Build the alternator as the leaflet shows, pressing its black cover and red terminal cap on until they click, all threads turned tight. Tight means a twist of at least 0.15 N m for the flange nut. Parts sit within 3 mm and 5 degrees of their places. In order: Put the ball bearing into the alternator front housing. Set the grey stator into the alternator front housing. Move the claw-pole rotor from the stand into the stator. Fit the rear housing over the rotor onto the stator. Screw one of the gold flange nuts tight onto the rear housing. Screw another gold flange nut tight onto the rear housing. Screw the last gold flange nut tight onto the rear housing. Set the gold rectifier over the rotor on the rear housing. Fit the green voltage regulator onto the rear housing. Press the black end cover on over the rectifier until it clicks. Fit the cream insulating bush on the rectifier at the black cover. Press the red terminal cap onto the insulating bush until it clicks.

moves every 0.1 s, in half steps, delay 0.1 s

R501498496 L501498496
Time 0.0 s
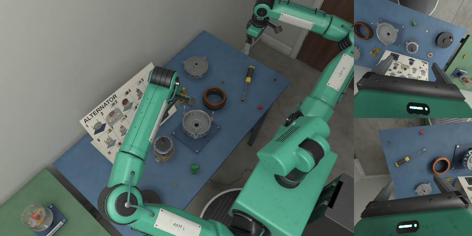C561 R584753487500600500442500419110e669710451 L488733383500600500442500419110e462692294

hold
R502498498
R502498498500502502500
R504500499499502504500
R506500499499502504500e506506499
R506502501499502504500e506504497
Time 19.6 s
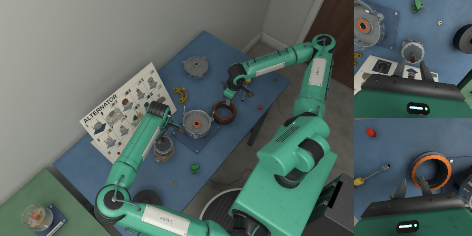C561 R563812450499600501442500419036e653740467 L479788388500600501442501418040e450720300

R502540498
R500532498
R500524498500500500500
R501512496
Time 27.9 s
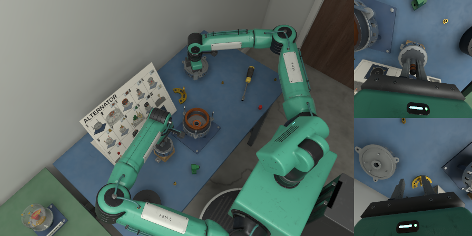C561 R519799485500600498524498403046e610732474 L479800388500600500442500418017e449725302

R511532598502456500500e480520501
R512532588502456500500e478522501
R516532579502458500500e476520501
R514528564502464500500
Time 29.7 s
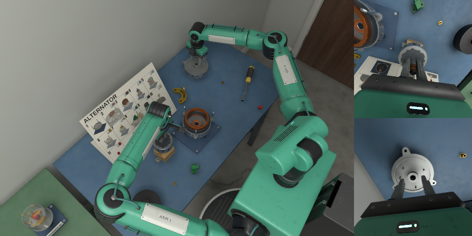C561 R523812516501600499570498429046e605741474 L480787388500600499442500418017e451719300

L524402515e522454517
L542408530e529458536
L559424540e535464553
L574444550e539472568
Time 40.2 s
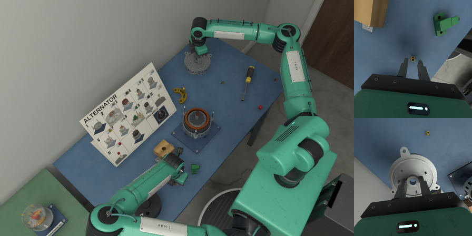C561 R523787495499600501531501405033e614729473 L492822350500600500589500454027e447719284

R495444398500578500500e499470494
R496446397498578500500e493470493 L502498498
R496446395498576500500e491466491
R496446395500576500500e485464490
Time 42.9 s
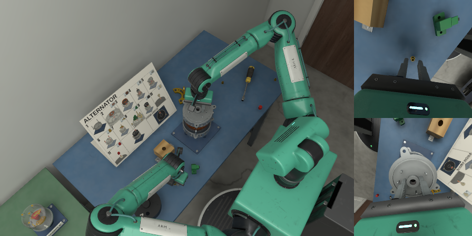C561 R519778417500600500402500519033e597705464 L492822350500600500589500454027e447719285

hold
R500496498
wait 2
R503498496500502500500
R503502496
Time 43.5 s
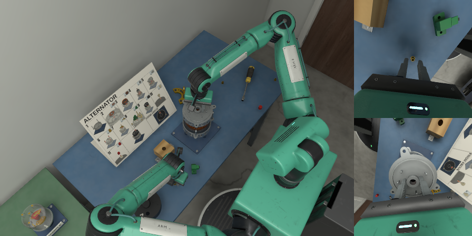C561 R519778417500600500402500519033e597705464 L492822350500600500589500454027e447719285

R502504498
R500506498
R500514498
R502520498
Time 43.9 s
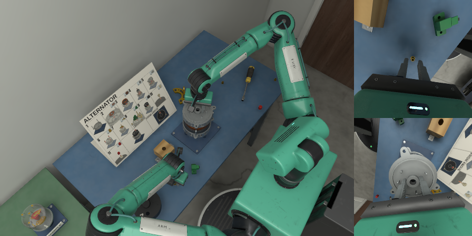C561 R519780417500600500402500520033e597706464 L492822350500600500589500454027e447719285

R502520498
R502518498
R502512498
R502506498
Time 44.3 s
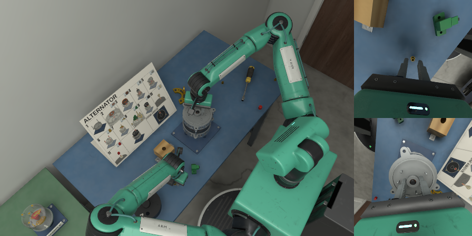C561 R519785417500600500402500520033e596708465 L492822350500600500589500454027e447719285

R502502498
R500504498
R500510498
R503516496
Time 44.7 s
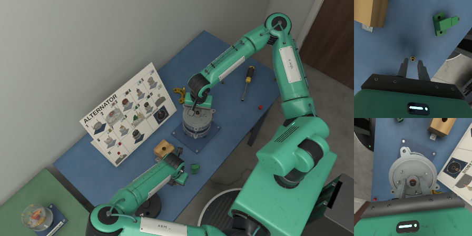C561 R519787417500600500402500520033e595709465 L492822350500600500589500454027e447719285

R502514498e494504501
R502510498e494502499
R502508498e494504499
R503508496e494506501
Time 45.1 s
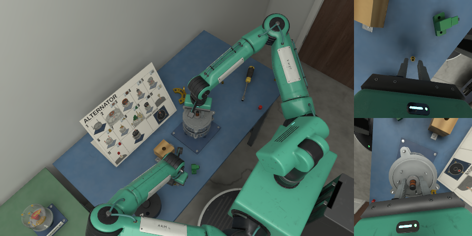C561 R519791417500600500402500520034e594710465 L492822350500600500589500454027e447719285

R502514498e494510503
R502518498e492510501
R502522498e492510501
Re494510503
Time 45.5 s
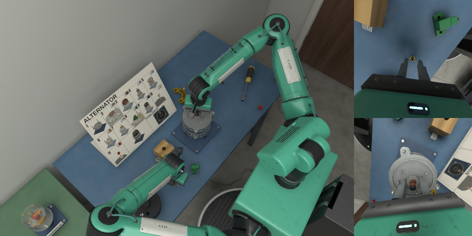C561 R519791417499600501402499520034e594710465 L492822350500600500589500454027e447719285

R502522498
R502520498
R502510498
R502500498
R502498498
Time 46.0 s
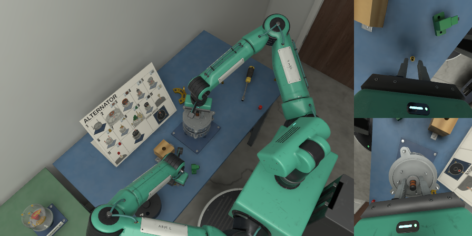C561 R519791417499600501402499520033e594710465 L492823350500600500589500454027e447719285

hold
hold
hold
R502500498500500500512
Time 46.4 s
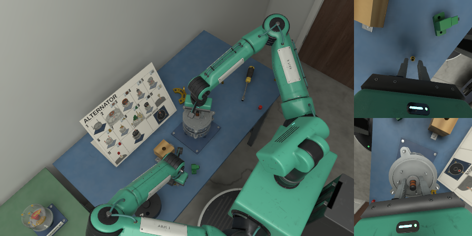C561 R519791417499600501402499520033e594710465 L492822350500600500589500454027e447719285

hold
hold
hold
R502498498 L502502498
R500484498 L500512498
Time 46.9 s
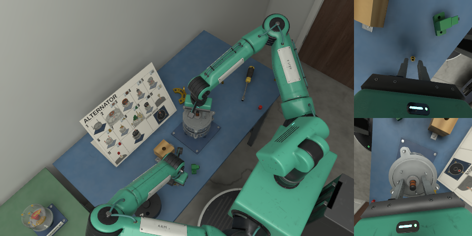C561 R519791417499600500402499520045e594710465 L492822350500600500589500454027e447719285

R500468498 L500522498
R505460507500496500500 L502522498500500502500
R512464520500490500500 L502518500500500502474
R526470544500476500500e549504511 L502510500
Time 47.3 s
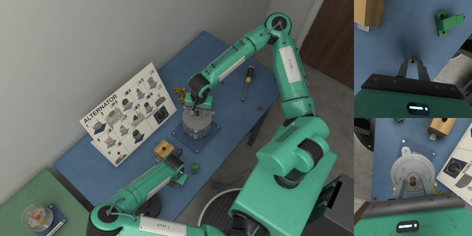C561 R520786418500600500402499519045e596709465 L492826350500600500589500454027e447721286

R537480568500460500480e570516517
R547492585500448500500e582534521
R550502593500440500500e586544520
R552510594500434500500e583546515
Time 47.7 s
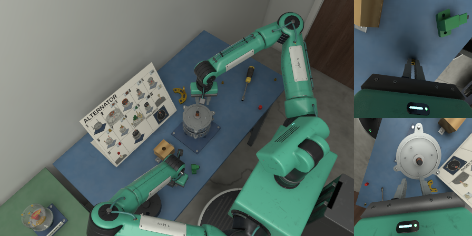C561 R527781431499600500400499493026e611712468 L492828350499600499589500454009e447722287

R552516594502434500500e577546510
R550524591502434500500e570548507
R550530591500434500500e562544502
R549534589502432498500
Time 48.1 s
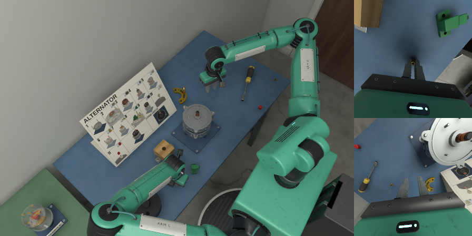C561 R538785452499600500415499447025e629722471 L492828350499600499589500454009e447722287

R549538587502432498500
R547544585502434500500
R545548583502434500500
R542556578502434500500
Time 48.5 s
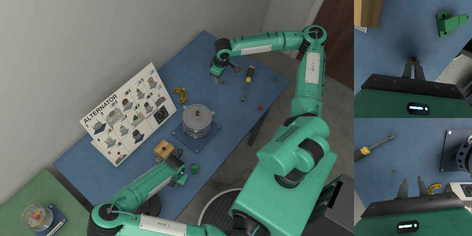C561 R548794471499600500450499413025e641731470 L492828350499600499589500454009e447722287

R539564572500438500500e521522497
R533568559502448500500e508518499
R524568544502460500500e498512502
R517562524502476500500e494512503
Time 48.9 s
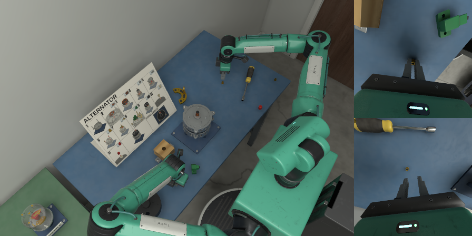C561 R556808487499600499492499400025e647737469 L492828350499600499589500454009e447722287

R509554509502488500500e489516505
R502540500e489518505
R500524498e494514503
R501510496
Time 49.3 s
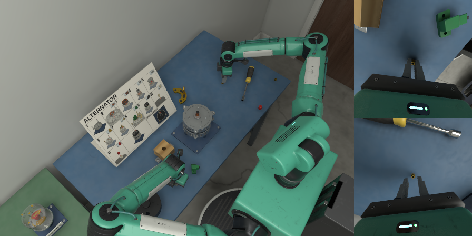C561 R559820491499600500504500400025e646740470 L492828350499600499589500454009e447722287

hold
hold
hold
hold
L500482498
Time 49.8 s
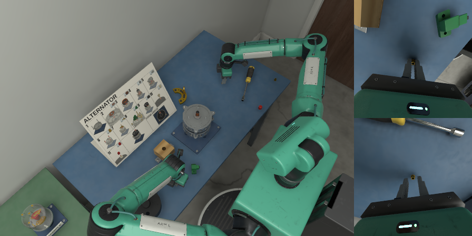C561 R559822491499600500504500400025e646741470 L492828350499600499589500454009e447722287

L501462496
L501442496
L502430498500498500500e511458479
L505428507500488500500e514454488
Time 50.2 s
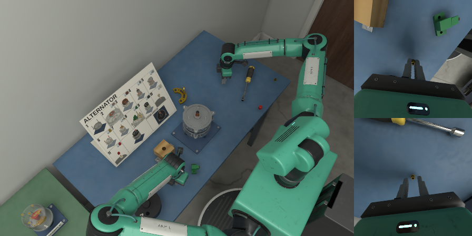C561 R558822491499600500504500400025e646741470 L492821350499600500589500454009e448718284

R500498498 L508428515500476500500
L513432524500456500500
L518436533500438500500
L521442537500426500500e524456533
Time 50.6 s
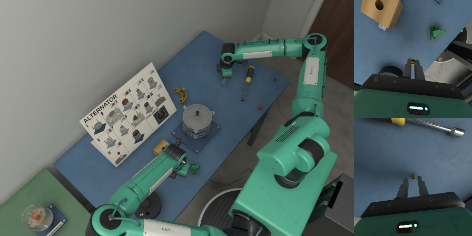C561 R558822491499600500504500400025e646741470 L494805354499600500596501471009e451709282

L523446541500422500500e529452538
L526450548500420500500
L528452550500418500500
L527456552500418500500
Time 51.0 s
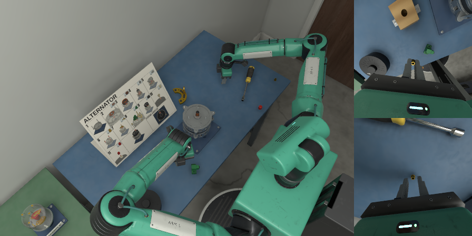C561 R559822491499600500504500400025e646741470 L498794363500600499596500527009e457699290

L529462554500418500500e542458552
L531466557502418500500e547458555
L531470559502418502500e551462557
L533476559500418500500e553468559
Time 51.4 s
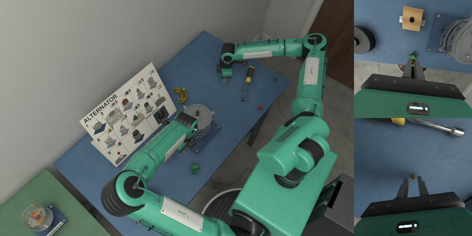C561 R558822491499600500504500400025e646741470 L505785375500600500563500578009e466689301

L532482561500420500500
L532490563500422500500
L532500561500426500500
L529512552502442500500
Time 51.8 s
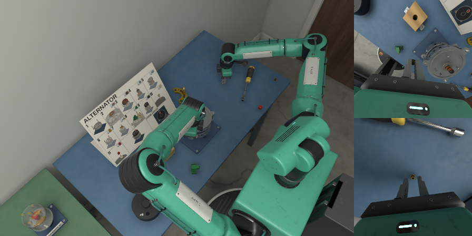C561 R558822491499600500504500400025e646741470 L512781389500600499509501600009e478683314

L523524539502458500500
L512526520502476500500
L503522504
L500512498500498500500
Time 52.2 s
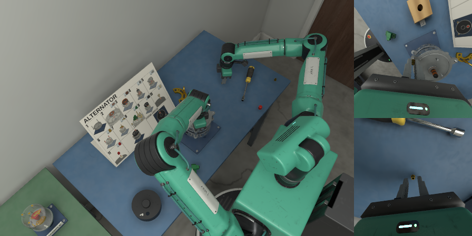C561 R559822491499600500504500400025e646741470 L516786399500600500476500597009e486683324

hold
hold
hold
L503502496
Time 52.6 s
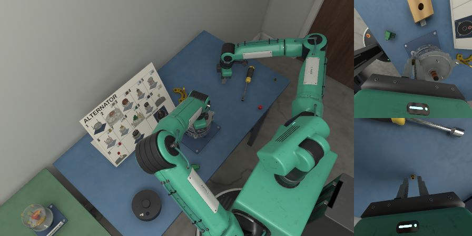C561 R558822491499600500504500400025e646741470 L516787399500600500475500597009e486683325

L503506496502500500500
L502508498
L500506498
L500506498
